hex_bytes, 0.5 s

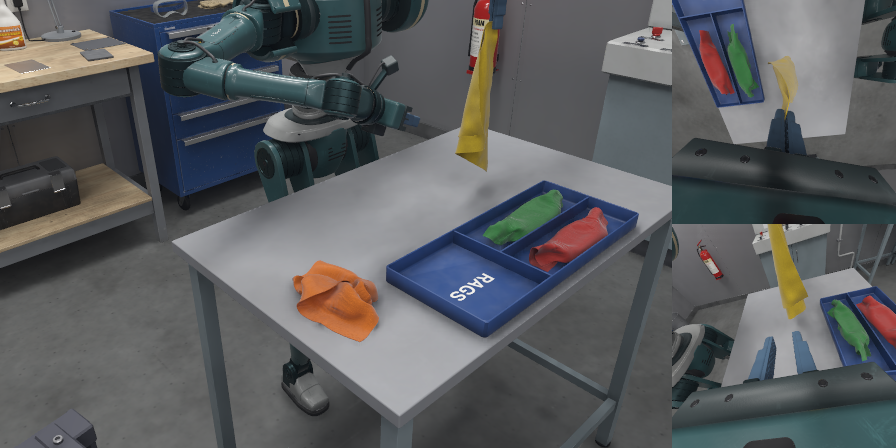R 135 423 1171, 63 42 66, 71 3 -70, 24. L 330 270 1324, 0 100 -1, -37 1 93, 2. Base. Camera 665, -1 49 87, 100 2 0

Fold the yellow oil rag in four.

82A8239B587289E7CEC737F97D38028047FCB75FFF800800800
